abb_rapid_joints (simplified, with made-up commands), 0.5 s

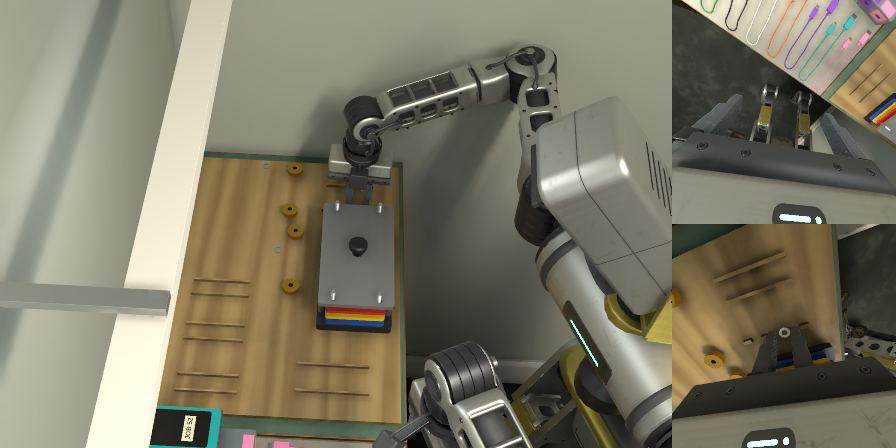R joints 88 115 -101 110 -94 78 -69, 221 -540 861, 0 0 -100, -91 42 0, 20. L joints 109 30 -81 111 -67 101 -95, 347 75 1076, 0 0 -100, 0 -100 0, 110. Torso joints 379. Base. Camera 655 486 2103, -23 -60 -76, -95 31 4
T_ROB_R: MoveAbsJ [87.8,114.8,-100.9,110.5,-93.8,77.7,-68.9], v10, fine, tool0;
T_ROB_R: g_MoveTo 19.7;
T_ROB_L: MoveAbsJ [109.4,29.9,-81.3,111.0,-67.3,100.5,-95.5], v10, fine, tool0;
T_ROB_L: g_MoveTo 110.0;
Set_torso [378.5];
Set_base [0.0,0.0,0.0];

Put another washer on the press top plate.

T_ROB_R: MoveAbsJ [87.0,114.2,-103.0,109.8,-94.3,74.9,-68.9], v30, fine, tool0;
